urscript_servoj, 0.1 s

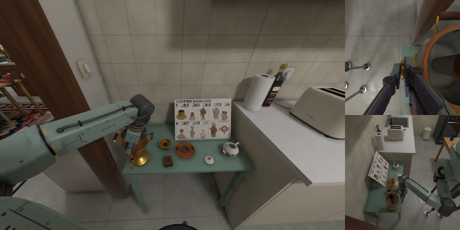R joints -89 112 82 122 -96 -100 49, 571 250 210, -5 37 -93, 99 14 0, 6. Torso joints 599. Base. Camera 244 10 647, 82 9 -57, 11 -99 0
servoj([-1.5540, 1.9467, 1.4273, 2.1337, -1.6753, -1.7421, 0.8572])
rq_move(243)
set_torso([0.599])
set_base([0.000, 0.000, 0.0000])

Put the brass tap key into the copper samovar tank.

servoj([-1.5538, 1.9362, 1.4459, 2.1293, -1.6619, -1.7386, 0.8436])
rq_move(254)
set_base([0.000, 0.000, 0.0003])
